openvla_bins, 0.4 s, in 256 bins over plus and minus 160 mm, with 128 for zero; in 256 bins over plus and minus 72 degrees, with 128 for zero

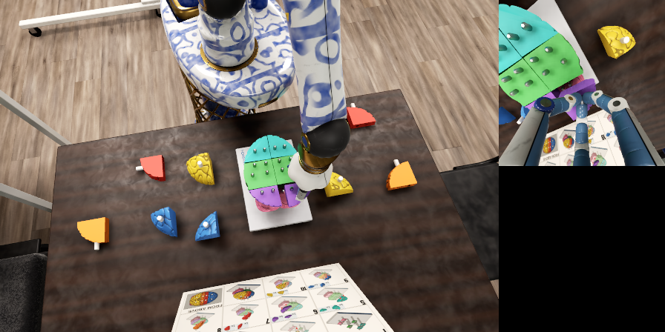R 129 47 684, 4 39 92, 64 70 -32, 3, tips 0 -9 145, 8 5 145, -8 5 146. Base. Camera 1566, -3 -38 -92

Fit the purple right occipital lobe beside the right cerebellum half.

119 124 134 126 126 126 23 128 128 128 128 128 128 128 128 128 128 128 128
